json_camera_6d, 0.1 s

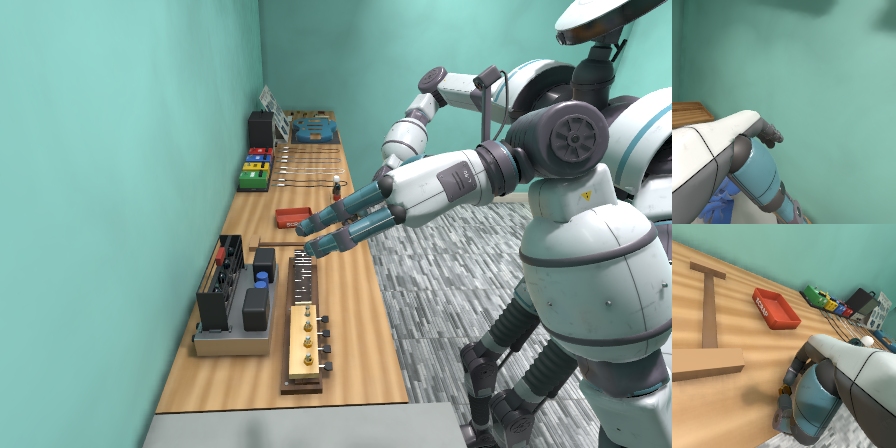R 63 19 1470, -2 87 49, -78 -32 53, 6, tips 24 38 133, 27 75 135, 9 54 92. L 13 -14 496, -72 25 65, 56 -35 75, 119, tips 21 14 152, 30 -130 154, 6 -130 154. Base. Camera 738, 3 -87 -49
{"right": {"position": [0.063, 0.019, 1.470], "rotation": [-0.624, 0.372, -0.687, -0.781, -0.324, 0.534], "gripper": 0.006, "thumb": [0.024, 0.038, 0.133], "index": [0.027, 0.075, 0.135], "middle": [0.009, 0.054, 0.092]}, "left": {"position": [0.013, -0.014, 0.496], "rotation": [-0.422, -0.900, -0.111, 0.557, -0.354, 0.751], "gripper": 0.119, "thumb": [0.021, 0.014, 0.152], "index": [0.030, -0.130, 0.154], "middle": [0.006, -0.130, 0.154]}, "base": [0.000, 0.000, 0.000]}

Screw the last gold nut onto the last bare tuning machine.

{"right": {"position": [0.063, 0.010, 1.465], "rotation": [-0.617, 0.375, -0.692, -0.786, -0.321, 0.528], "gripper": 0.000, "thumb": [0.025, 0.043, 0.131], "index": [0.028, 0.069, 0.133], "middle": [0.009, 0.054, 0.088]}, "left": {"position": [0.013, -0.015, 0.496], "rotation": [-0.422, -0.900, -0.111, 0.557, -0.354, 0.752], "gripper": 0.119, "thumb": [0.021, 0.013, 0.152], "index": [0.030, -0.130, 0.154], "middle": [0.006, -0.130, 0.154]}, "base": [0.000, 0.000, 0.000]}
